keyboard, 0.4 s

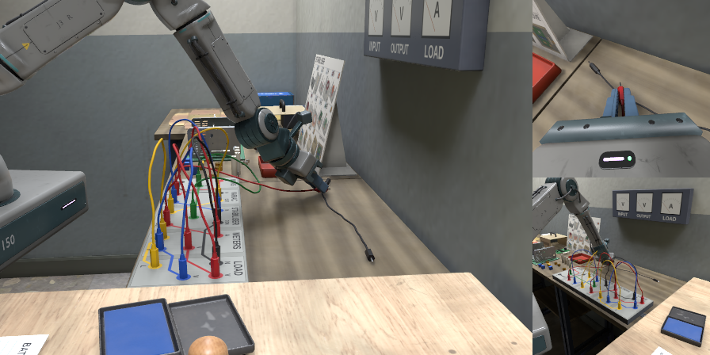R 114 331 1137, 60 66 44, 59 0 -81, 10. Base. Camera 354, 0 26 96, 100 1 0

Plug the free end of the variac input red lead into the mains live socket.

> a29 r48 s2 q11 x10
